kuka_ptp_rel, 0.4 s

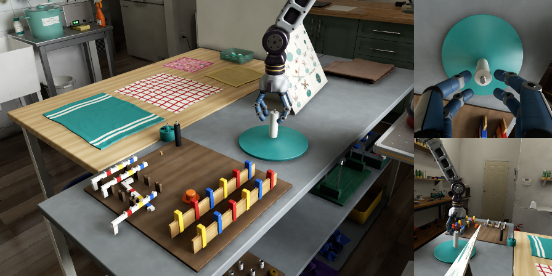R joints -26 32 119 0 30 -170, 650 211 974, -1 0 -100, -96 -28 1, 37, tips 18 -27 147, 18 27 147, -18 26 147, -18 -26 147. Torso joints 511. Base. Camera 77 1132 1499, 60 -63 -49, -74 -67 -4

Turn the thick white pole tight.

PTP_REL {A1 -0.05, A2 0.00, A3 -0.03, A4 0.01, A5 0.00, A6 1.35}
GRIP(30.0)
SET_thumb({thumb_x 0.0, thumb_y 4.4, thumb_z 0.0})
SET_index({index_x 0.0, index_y -5.3, index_z 0.0})
SET_middle({middle_x 0.0, middle_y -4.3, middle_z -0.2})
SET_ring({ring_x 0.0, ring_y 5.3, ring_z -0.1})
